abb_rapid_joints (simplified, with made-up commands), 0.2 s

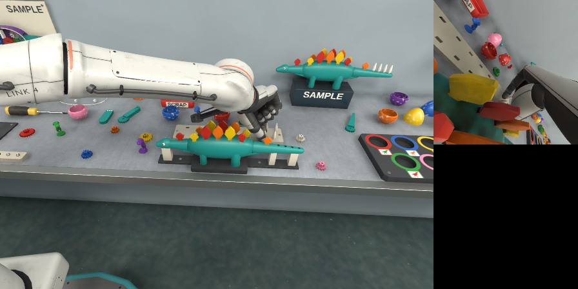R joints 69 24 84 31 37 -102, 397 -678 35, -2 -47 -88, 97 -22 9, 5, tips 21 47 176, 22 86 178, 9 62 105, -14 57 94, -31 55 85. Torso joints 261. Base. Camera -174 -465 491, 75 -10 -65, -12 -99 1
MoveAbsJ [69.2,24.4,84.0,31.4,37.4,-101.6], v10, fine, tool0;
g_MoveTo 5.4;
Set_thumb [21.3,47.1,176.4];
Set_index [22.4,85.7,178.5];
Set_middle [8.8,61.8,105.0];
Set_ring [-13.8,56.8,93.5];
Set_little [-30.6,55.4,84.6];
Set_torso [260.9];
Set_base [0.0,0.0,0.0];

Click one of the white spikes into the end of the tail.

MoveAbsJ [69.2,24.4,84.0,31.4,37.5,-101.7], v10, fine, tool0;
g_MoveTo 0.8;
Set_thumb [21.3,51.1,176.4];
Set_index [22.4,79.7,178.5];
Set_middle [8.8,61.9,105.2];
Set_ring [-13.9,56.4,93.0];
Set_little [-30.3,55.4,84.7];
Set_base [0.0,0.1,0.0];
